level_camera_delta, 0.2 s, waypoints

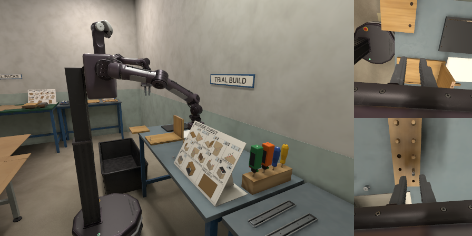R 131 455 1201, 0 100 0, 91 0 41, 22. L -273 193 1675, -1 100 0, 91 1 41, 22. Base. Camera 556, 0 24 97, 100 0 0

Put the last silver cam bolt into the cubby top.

R500501500500500500500 L500500500 B500500500
